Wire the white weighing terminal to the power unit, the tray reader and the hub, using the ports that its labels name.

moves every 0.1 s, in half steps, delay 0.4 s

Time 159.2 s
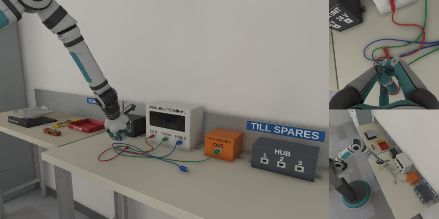C512 R452588520513583555482556419013t500531594i493500629m505499641r495506644l517506611e400451450

hold
hold
hold
Rm502511502r495509501
hold
Rm503511503r494509502
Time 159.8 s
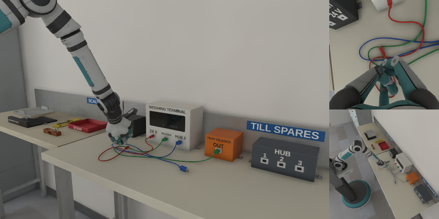C512 R453591519512583554482556419013t500531593i493500629m505499641r495506644l517506611e402453450

Rm507512504r495507502
Rm507509503
hold
hold
Rm501502501
hold
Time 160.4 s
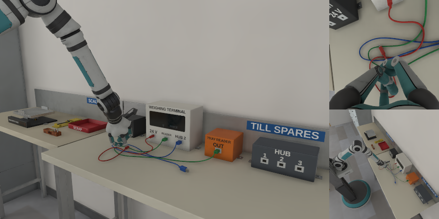C512 R453591519512583554482556419028t500531593i493501629m510513645r489516646l517506611e402453451

hold
R501502506
R501508516
R502512524
R503514528
R502514526
R502510520498500500500
